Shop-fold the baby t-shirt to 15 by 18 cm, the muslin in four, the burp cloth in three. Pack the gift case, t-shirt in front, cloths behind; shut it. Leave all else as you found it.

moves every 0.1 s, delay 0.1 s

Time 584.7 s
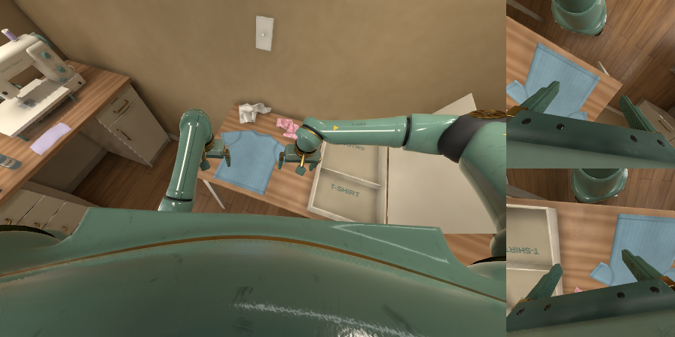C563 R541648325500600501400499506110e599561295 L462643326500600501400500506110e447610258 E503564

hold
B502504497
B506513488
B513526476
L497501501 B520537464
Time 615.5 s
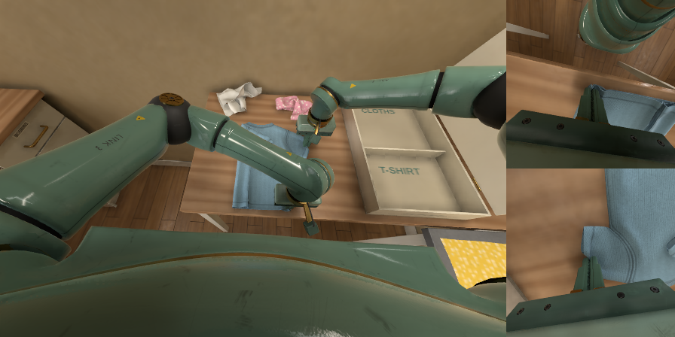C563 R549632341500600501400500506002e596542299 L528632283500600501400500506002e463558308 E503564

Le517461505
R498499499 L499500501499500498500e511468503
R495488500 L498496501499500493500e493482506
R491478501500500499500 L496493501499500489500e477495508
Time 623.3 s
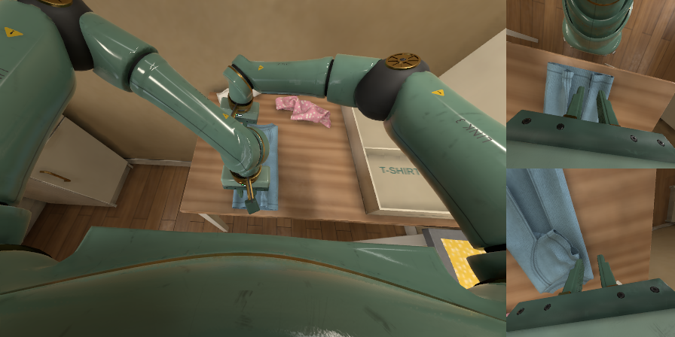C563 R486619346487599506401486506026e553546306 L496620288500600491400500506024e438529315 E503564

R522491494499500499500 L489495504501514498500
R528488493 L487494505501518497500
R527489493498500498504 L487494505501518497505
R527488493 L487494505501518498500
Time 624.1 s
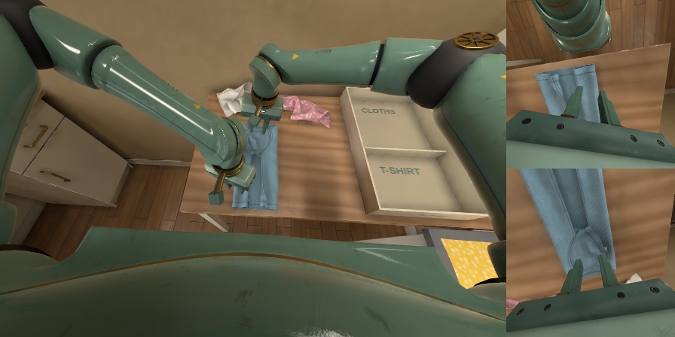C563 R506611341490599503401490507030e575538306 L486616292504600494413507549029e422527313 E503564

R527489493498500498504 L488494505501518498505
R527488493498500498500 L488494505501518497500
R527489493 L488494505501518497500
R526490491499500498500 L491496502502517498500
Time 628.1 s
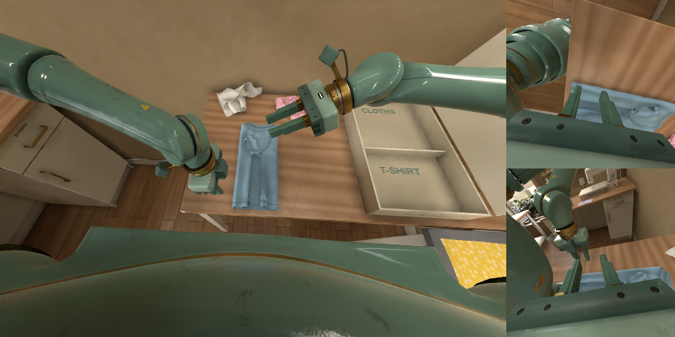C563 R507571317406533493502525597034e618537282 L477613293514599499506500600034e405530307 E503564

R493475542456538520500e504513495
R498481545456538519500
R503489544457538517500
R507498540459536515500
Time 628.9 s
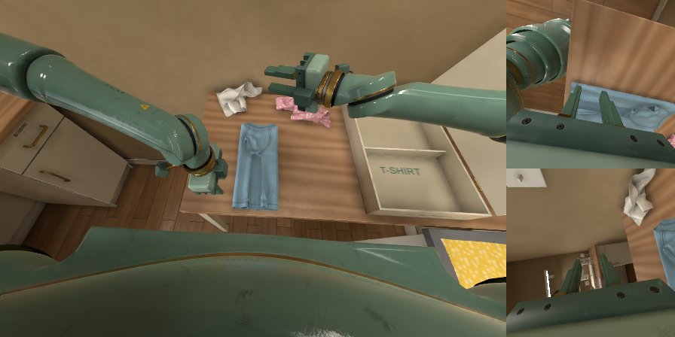C563 R511570346425529559524596484034e617546281 L477613293514599499506500600034e405530307 E503564

R520539492459527501500e497510501
R519541482461524498500e497509501
R519540472463522496500e497508501
R519536466466519494500e497508501
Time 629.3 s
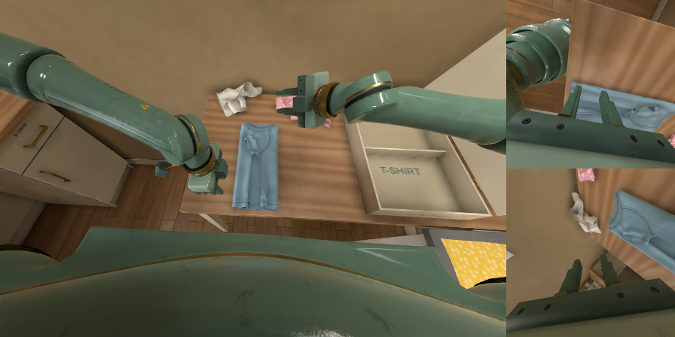C563 R519586340446562557509571430034e616550281 L477613293514599499506500600034e405530307 E503564

R519533461468516492500e497508501
R518526459471513491500e497507501
R518522458473511490500e497506501
R517516459477508490500e497507500
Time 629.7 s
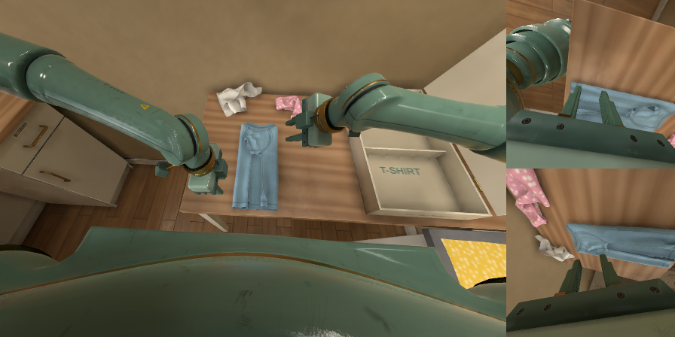C563 R527598323463587534498536407034e616553281 L477613293514599499506500600034e405530307 E503564

R516512463480506490500e497506501
R515508466483504490500e497505501
R513506469485503491500e497504501
R511503474488502492500e497503501
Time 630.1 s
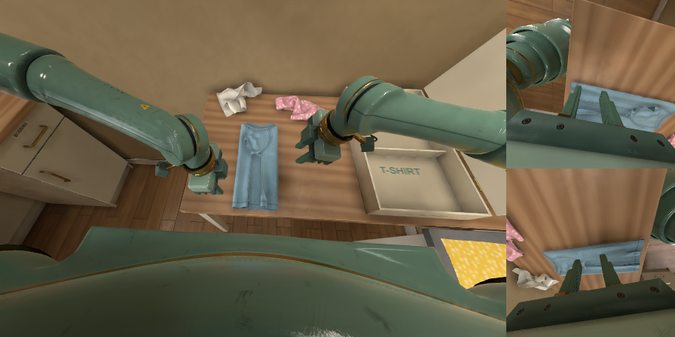C563 R533602310477596513494512401034e615556281 L477613293514599499506500600034e405530307 E503564

R510502478490501493500e498503501
R509501483492500494500e498503501
R507500488495500496500e499502501
R504499492497500497500e499501501
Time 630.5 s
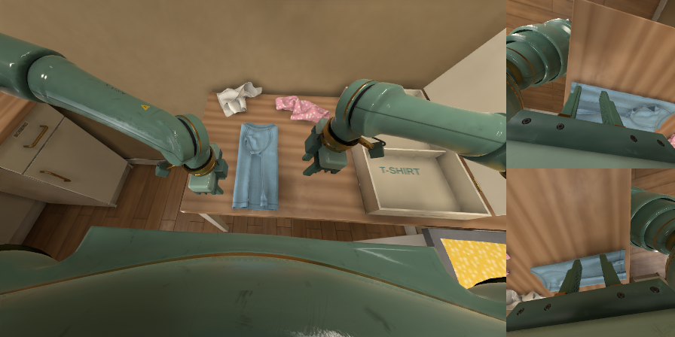C563 R537603302485599503493502400034e615557281 L477613293514599499506500600034e405530307 E503564

R502499496498500498500
hold
R500500499
hold
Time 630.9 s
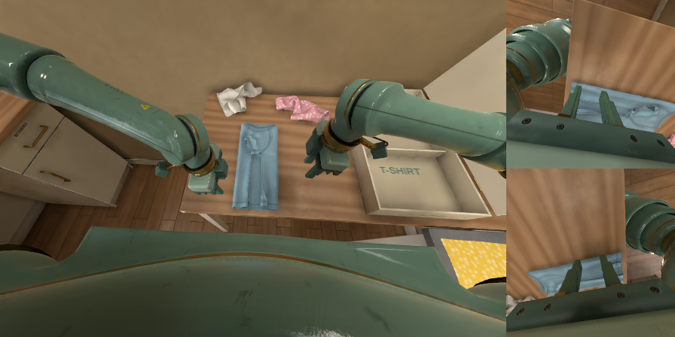C563 R537603301486599501493500400034e614557281 L477613293514599499506500600034e405530307 E503564

hold
R490510491501500501500 L505505495501500499500
R479520482503500501500 L510510492502500499500
R474525477503500501500 L512513490503500499500
R473525477503500501500 L513513490503499498500
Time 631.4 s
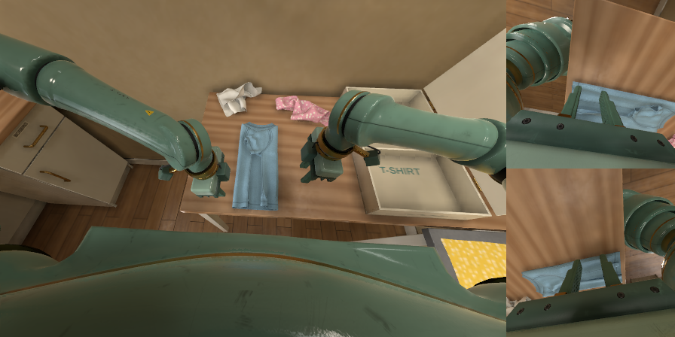C563 R532608297485599503493502400034e610563282 L480616291515599501506498600034e409534309 E503564

R474524477503500501500 L513513490503499498500
R473525477504500501496 L513513491503500498496
R473525477504500502500 L513513491503500499500
R475523478503500502500 L512512491503500499500
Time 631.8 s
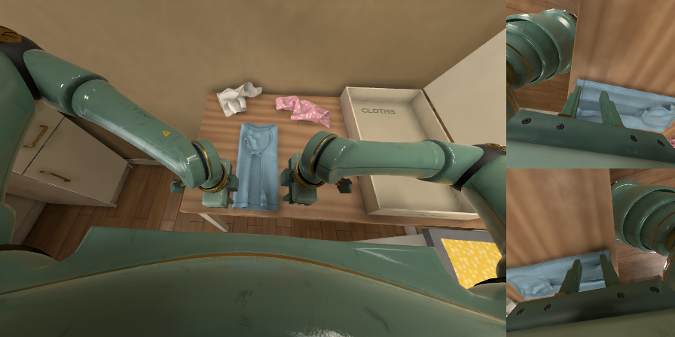C563 R522618289485599507493506400032e603571284 L484621287517598505505494600034e414539310 E503564

R484514486 L508507494502500499506
L503502497501500499500
hold
hold
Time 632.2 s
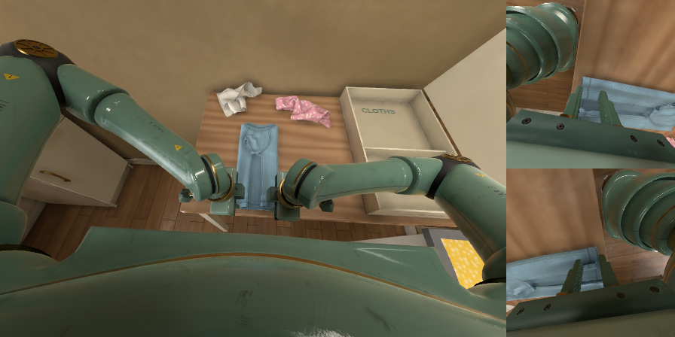C563 R515624283483598510493509401030e597578283 L488624285518598508505491599030e418544311 E503564

hold
R500500499
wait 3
R500510499e500509492 L501510497
R499519499 L502519495
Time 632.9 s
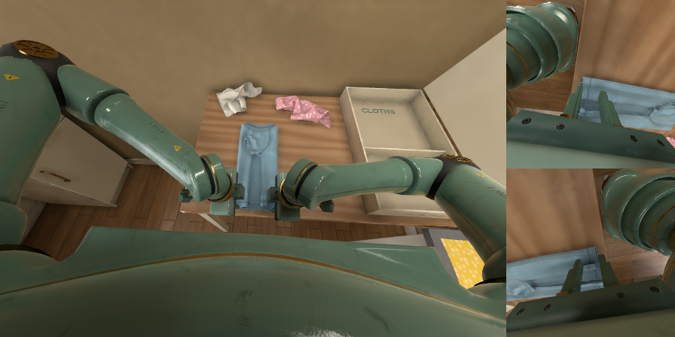C563 R515624283483598510493509401030e597579282 L488624285518598508505491599030e419545311 E503564

R499518499 L502518495
R500510500 L501510498
R500506499 L500507500
R500505499 L500506500
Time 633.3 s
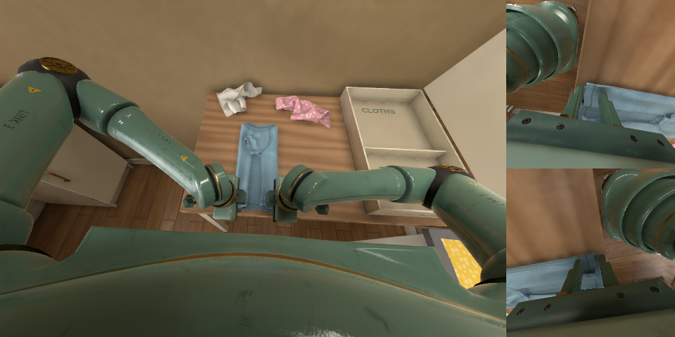C563 R515631283483598510493508401030e597583279 L488631284518598508505491599030e420550311 E503564

R500504499
hold
hold
R500502501500500500496 L500502500500500500494
R500502501501500500493 L500502501
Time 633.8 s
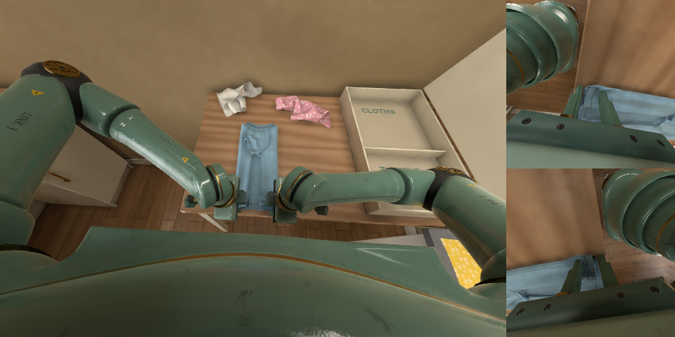C563 R515632283483598510493509401030e597583278 L489632284518598508505491599030e420550311 E503564

R500502502 L500503502
R500502502500500500494 L500502502500500500492
R500502503 L500502503
R501502503500500500497 L500503502500500500497
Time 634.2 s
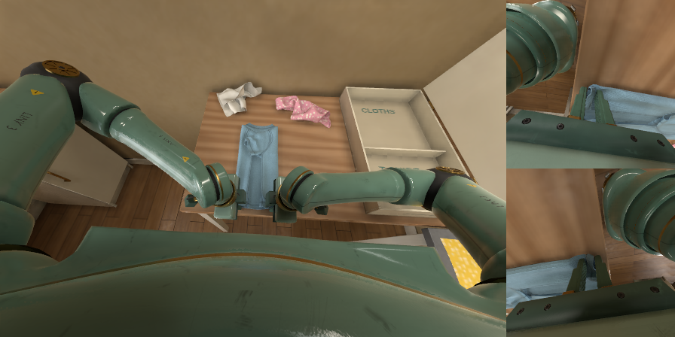C563 R515632284483598510493509401017e597583279 L489632284518598508506491599016e420550311 E503564

L500503503
R500503502500500499496 L500503502500500500497
R500503503 L500503503
R501503502500500500497 L500503502500499500497
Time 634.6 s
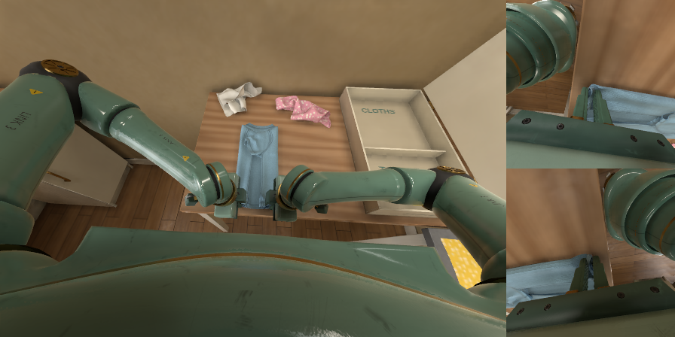C563 R515632284483598511493510401010e597583279 L489632285518598509506490599011e420550311 E503564

R501503503 L500503503
R500503502500500500497 L500503502500500500497
R500503503 L500504503
L500504503
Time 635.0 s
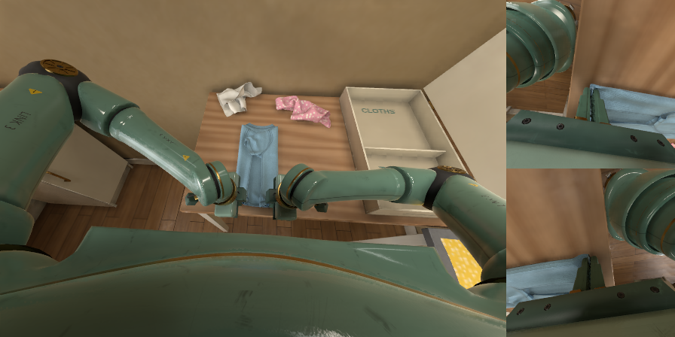C563 R515631285483598511493510401003e597582279 L489632286518598509505490599004e419550311 E503564

R501503503 L500504504
R501503503
L499504503501500500490
hold
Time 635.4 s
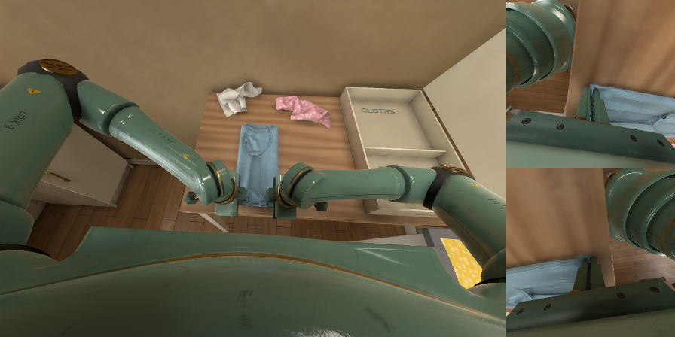C563 R515632286483598511494510401003e597582279 L489632287519598509505490599004e419550311 E503564

R500503502
hold
hold
R501492505 L500493504498499501500
R501482508499500500500 L500482507
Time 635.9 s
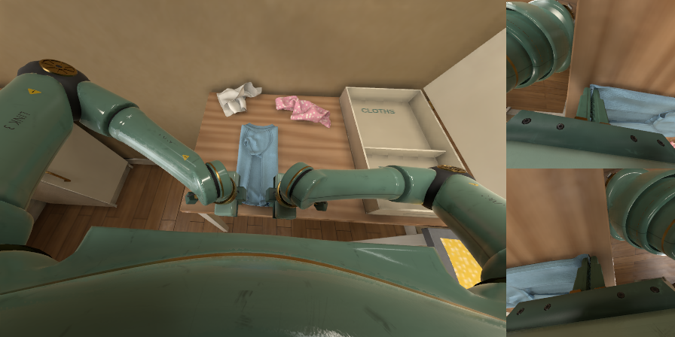C563 R515631286483598511494510401003e597582280 L489631287519598510506489599004e419549311 E503564

R500475509498500500500 L501475509497500500500
R500475509497500500500 L500475509497501500500
R501476511497500500500 L500475511
R501477514497500500500 L501477513498500500500
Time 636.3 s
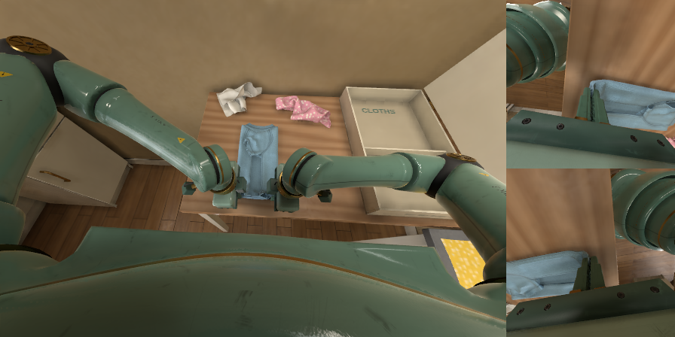C563 R515622290483598508493507400003e597574285 L489622290518598506506493600004e417538312 E503564

R501478516 L501478515497500500500
R501479516498500500500 L501479517497500500500
R501480518497500500500 L501480519497500500500
R501481520497500500500 L501481519497500501500
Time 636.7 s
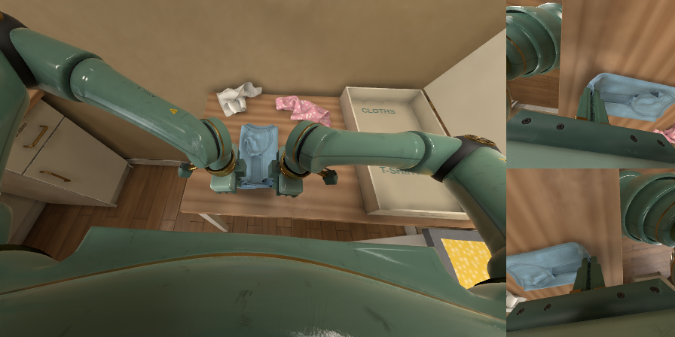C563 R516612296482598505494504400003e597567290 L489613297518598503506496600004e414530311 E503564

R501483521498499500500e498489507 L501483520
R501484522498499500500 L501484522498500500500
R501486523498500500500 L501486523497500500500
R501487524498500500500 L501486525497500500500
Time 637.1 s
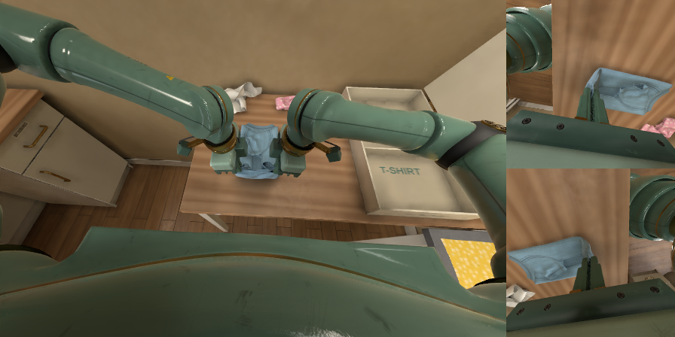C563 R516606304482598502494501400003e597563292 L490606304518598500506499600004e413526310 E503564

R502489525498500500500 L502489525498500500500
R502491525497500500500 L502491526498500500500
R502493526 L501493525498501500500
R501495526498500500500 L501495526498501500500
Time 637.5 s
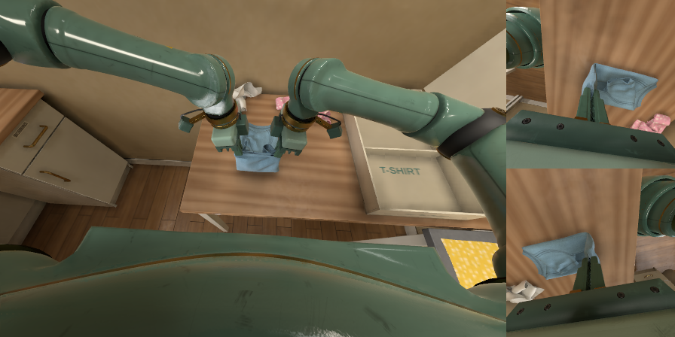C563 R517601314482598498494497400003e595559295 L490602315518598496506503600004e413524310 E503564

R502497527498500500500 L501497526498500500500
R502499526498500500500 L502499526498500501500
R502501526498500500500 L502501526498500501500
R501502525498500500500e488503504 L502502526498500500500
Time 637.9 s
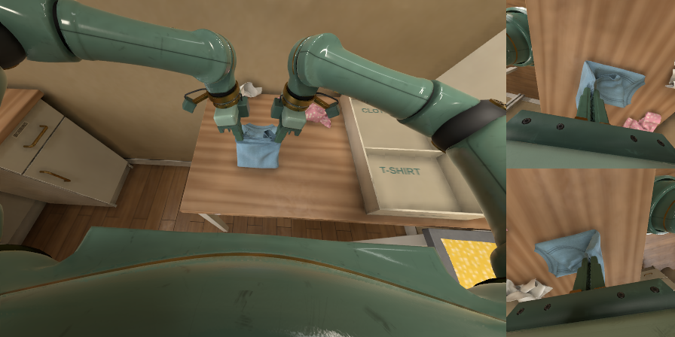C563 R518600325482598494495493400003e592557297 L491600326517598493507506600004e415526311 E503564

R501504525498500500500 L501504525498500500500
R501507524498500500500 L501507523498500500500
R502509523 L501509523498500500500
R502511522499500500500 L501511523498500500500
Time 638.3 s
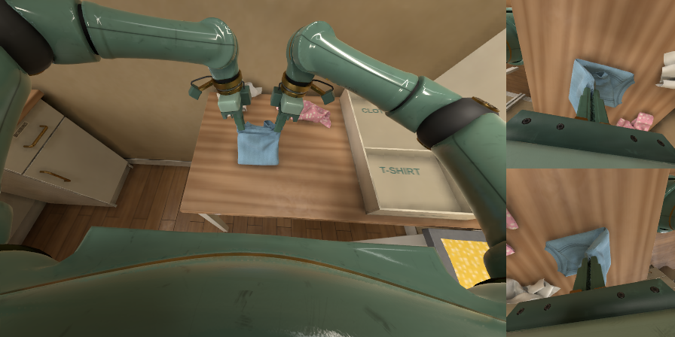C563 R518602336482598490495489401003e587558299 L492602337517598489507510599004e420529312 E503564

R501513521498500500500 L501512522498500500500
R500514521498500500500 L501514520498500500500
R501515519499500500500 L501515518498500500500
R502516517499500500500 L501516517498500500500
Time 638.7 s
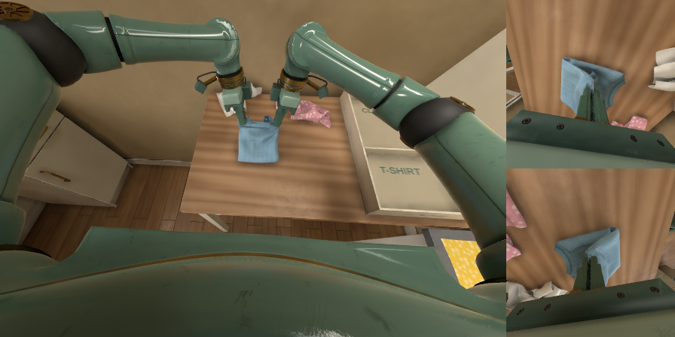C563 R519608346482597487495486401003e578560301 L492608347517597485507514599004e428537314 E503564

R501518516498500500500 L501518515498500500500
R500519514498500500500 L501519513
R500520512498500500500 L501520512499500501500
R501521510499500500500 L500520511498500501500
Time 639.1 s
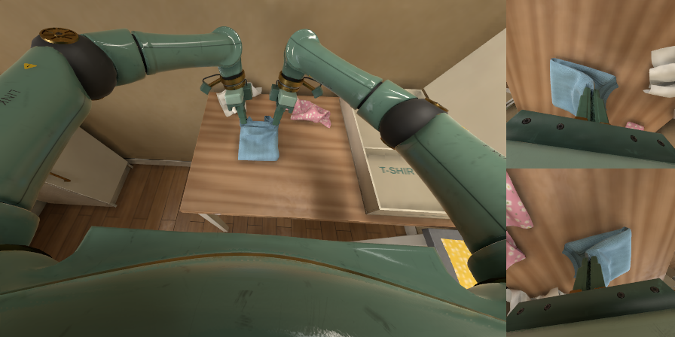C563 R519616352482597483496482402003e570561302 L493616353517597482508517598004e435544314 E503564

R501522508499500500500 L501521508498500500500
R501521507499500500500 L500520506498500500500
R500513504499500500500 L500513503
L500505501
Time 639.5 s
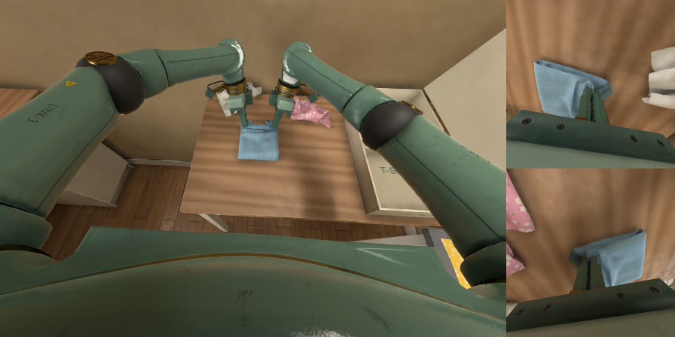C563 R520624356481596480496479402003e562563302 L493624357516596478508521598004e443550313 E503564

L500500500
hold
hold
R500499501502500500514 L500499501503500500515
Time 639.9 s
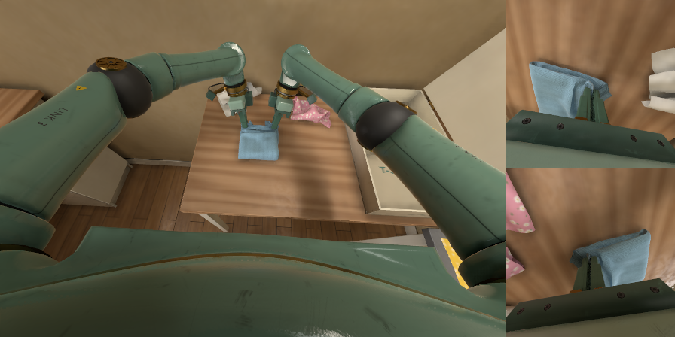C563 R520625356481596481496480402003e562563302 L493625357516596479508520598004e443551313 E503564

R500499502505500499500 L500498503505500500514
R500499503507501499500 L500498503506499500500
R500498503507501500509 L500498503506499499508e490492502
R501498503506501500500 L500498504507500499500
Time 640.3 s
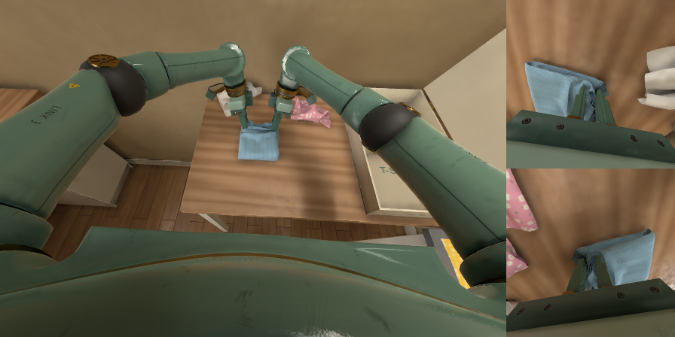C563 R520625357482598488495487401026e566564301 L493625358516598485507514599018e439548314 E503564

R501498503507500500500 L500498504507500500500
R500500504509500500500 L500500504510499500500
R500502504512501499500 L500501504513498499500
R499502504514502499500 L500501504514499499500
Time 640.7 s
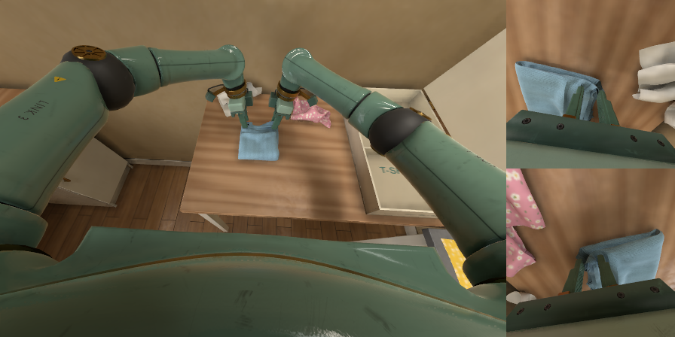C563 R520624359482598499494498400026e572566300 L493624360517599498506501600026e434546314 E503564

R500502505514501499500 L500501505513499499500
R501502509510500500500 L501501509509499499500
R501503513 L501503513505500499500
R501502517502501500500 L501503516
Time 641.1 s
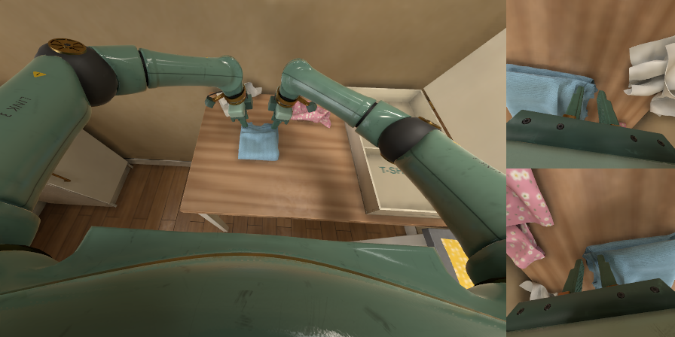C563 R520625361484598515493514401026e576568298 L493625362518597513504486599026e431544314 E503564

R501502518502501500500 L501503517502500500500
R501501517502500500500 L501502517
R501500515502500500500 L501501515502499500500
R500495510503500500500 L501495511503499500500
